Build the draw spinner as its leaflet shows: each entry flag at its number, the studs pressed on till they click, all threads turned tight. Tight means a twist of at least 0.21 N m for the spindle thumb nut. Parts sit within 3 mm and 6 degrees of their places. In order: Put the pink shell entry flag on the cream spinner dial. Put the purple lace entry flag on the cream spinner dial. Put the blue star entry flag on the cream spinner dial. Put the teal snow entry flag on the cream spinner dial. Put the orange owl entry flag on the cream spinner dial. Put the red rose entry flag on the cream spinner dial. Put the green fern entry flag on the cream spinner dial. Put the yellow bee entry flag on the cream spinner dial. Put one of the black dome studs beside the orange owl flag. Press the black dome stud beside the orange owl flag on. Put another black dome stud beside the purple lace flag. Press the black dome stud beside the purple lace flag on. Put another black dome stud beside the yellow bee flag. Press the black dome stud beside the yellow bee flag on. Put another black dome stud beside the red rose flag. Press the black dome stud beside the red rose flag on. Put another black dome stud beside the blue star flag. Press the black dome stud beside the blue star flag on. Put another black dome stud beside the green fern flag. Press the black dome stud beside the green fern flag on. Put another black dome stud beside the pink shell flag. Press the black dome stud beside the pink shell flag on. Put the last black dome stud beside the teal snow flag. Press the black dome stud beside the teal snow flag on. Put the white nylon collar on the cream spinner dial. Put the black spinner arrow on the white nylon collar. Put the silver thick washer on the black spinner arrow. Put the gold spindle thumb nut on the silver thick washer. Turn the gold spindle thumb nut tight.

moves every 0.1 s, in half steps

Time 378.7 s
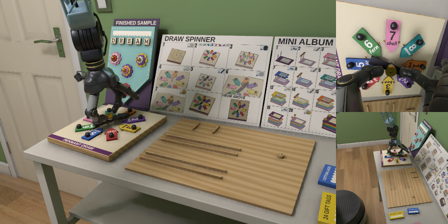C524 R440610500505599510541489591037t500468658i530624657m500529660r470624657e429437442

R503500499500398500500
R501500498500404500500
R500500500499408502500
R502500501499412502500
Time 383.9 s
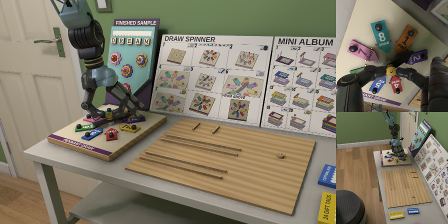C524 R440610500511599499599489492022t500475658i530610669m500520659r470605671e410438450

R500502500500500500500t500505498i500505497m500493497r500501499
R500502500500502500500t500509496i500504497m500487494
R500502500500510500500t500512495i500501499m500482491r500497502
R500500500500522500500i500496502r500493504
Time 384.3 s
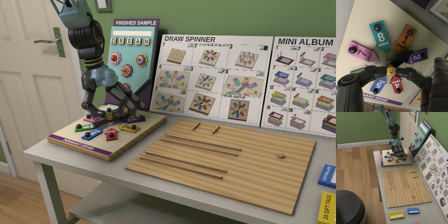C524 R440610500511599499598489487020t500476657i530612667m500519659r470604671e410438451

R500500500500532500500t500512495i500494504m500482491r500492504
R500502500500536500500i500492505r500494503
R500502500500538500500i500492505r500495502
R500502500500538500500
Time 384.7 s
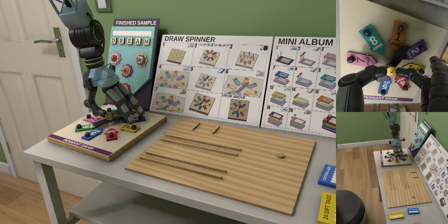C524 R440610499511599496593489464019t500476658i530604672m500519659r470597675e406439452

R500502500499538502500
R500502500499538502500
R501502498500538500500
R499502497500538500500
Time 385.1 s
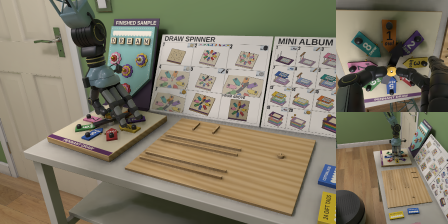C524 R440609499509599493577488438020t500477658i530602674m500519660r470595676e403441454

R499502497500540500500
R498502499499540502500
R498502499499540502500e499506504
R499502497500538500500
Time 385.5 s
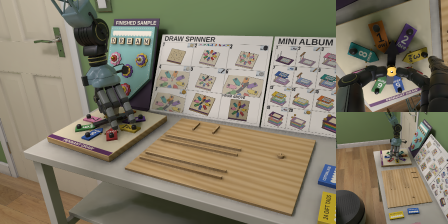C524 R441609499507599491557488418020t500477658i530602674m500520660r470595676e401442455

R497504497500538500500
R495504496500540500500
R492502498501532503500
R490502497502516501500
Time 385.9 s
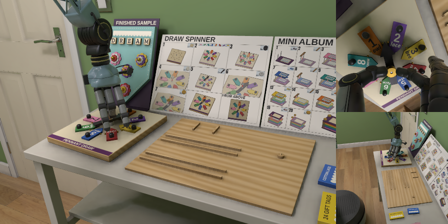C524 R441609499504599490535489407018t500478658i530602674m500519660r470595676e399443456

R492504498500506500500
hold
hold
R490504497500514500500
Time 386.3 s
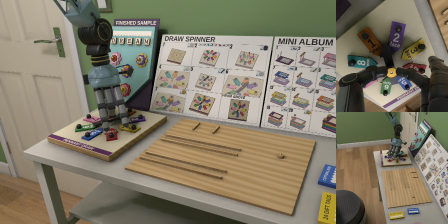C524 R441609499504599489533489406018t500478658i530602674m500519660r470595676e399444456

R490504497500528500500
R490504497500532500500
R492504499500532500500
R494504500502534501500
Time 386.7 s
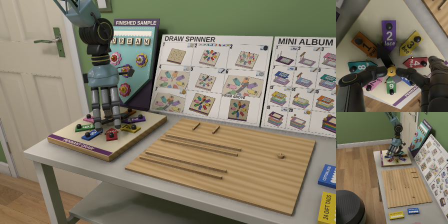C524 R440609499502599488511488401019t500477658i530602674m500519659r470595676e397445457

R494506500502534501500
R494506500499534502500
R496506501499534502500
R495506503502534501500
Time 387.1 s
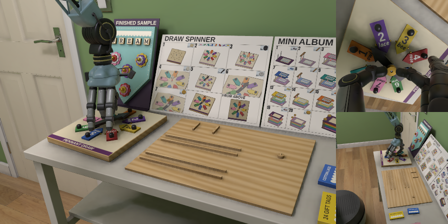C524 R440609499498599488487488402019t500477658i530602674m500519659r470595676e396446458

R495506503503532499500
R495506503500522500500
hold
hold
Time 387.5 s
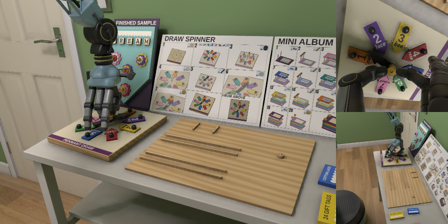C524 R440609499497599488476488404019t500477658i530602674m500520659r470595676e395446458

R493504502503514499500
R493506502503526499500
R495506503502530501500e502502501
R495504503500528500500
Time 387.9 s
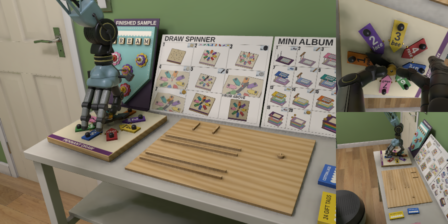C524 R440609499496599490461489409020t500477658i530602674m500520659r470595676e395446458

R497504501500518500500
R497506501
R497506501502504501500
hold
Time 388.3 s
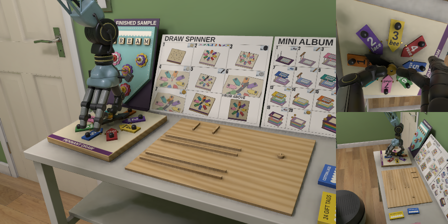C524 R440609499495599490457489411020t500477658i530602674m500520659r470595676e395447458

Rt500509495i500499500m500486494
R497504501t500503498m500495498
R497500501500500500500t500499500i500501500m500500501
R497490501
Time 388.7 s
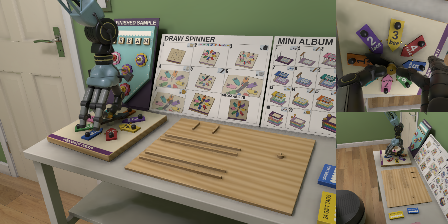C524 R440609499494599490457488410022t500475658i530602674m500520659r470595676e395446458

R497476501501500498500t500499500m500501500
R498452499t500499500i500499500
R501428498500498500500t500496500i500508494m500505500r500512494
R503406497500492500500t500493500i500515490m500508501r500517491
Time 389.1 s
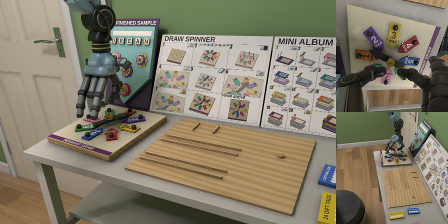C524 R440597499495599490458489410026t500473658i530605671m500523659r470601673e392440454

R503392499500482500500t500491500i500518487m500511501r500517490
R503388499500462500500t500489502i500513490m500512503r500516489
R508398496501444498500t500489507i500509493m500512508r500513490
R510430495501430498500t500489511m500512512r500510493e513446454
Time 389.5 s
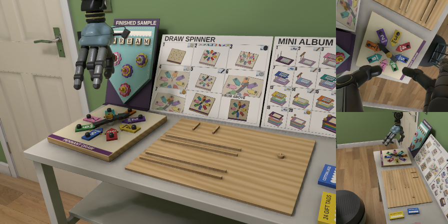C524 R441574499499600491489491401053t500461662i530622659m500538666r470621660e389424444

R510464495502422501500t500489515i500503497m500511515
R512488495502420501500t500490511m500510510r500502498
R510496495502422501500t500492506i500501499m500506505
R508498496502432501500t500496502r500502498
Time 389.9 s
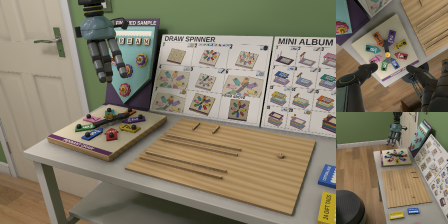C524 R443571497504600493546492412077t500449676i530624657m500550678r470621660e396418437

R508500496502444501500r500504496
R507500498502460501500
R503500499502476501500t500499500
R501500498500488500500r500503497
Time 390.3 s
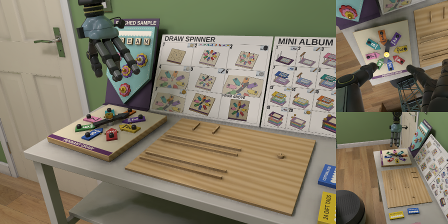C524 R444571497505600495568493427079t500447676i530625657m500550678r470622660e400416435

Rt500499500
Rr500503497
R500500500
hold
Rr500503497
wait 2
Rr500503497
hold
Rr500503497
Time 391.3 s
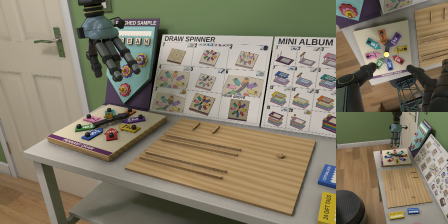C524 R444571497505600495569493428080t500447676i530625657m500550678r470618663e400416435

Rr500503497
Rr500503497
Rr500503497
hold
Rr500505496
hold
Rr500505496
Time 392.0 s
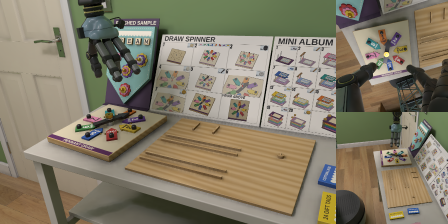C524 R444571497505600495569493428080t500447676i530625657m500550678r470619662e400416435

Rr500505496
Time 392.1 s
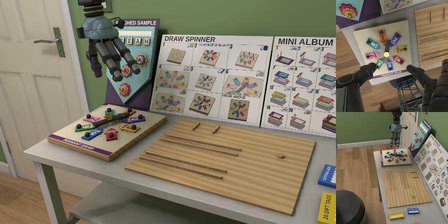C524 R444571497505600495569493428080t500447676i530625657m500550678r470620661e400416435

Rr500504496
hold
Rr500504496
Rr500503497
hold
hold
Rr500503497
hold
Rr500503497
Rr500503497
Rr500503497
Rr500503497
hold
Rr500505496
Rr500506495
Rr500505496
Rr500505496
Rr500505496
Rr500505496
hold
hold
hold
Rr500502498
hold
hold
Rr500503497
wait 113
done
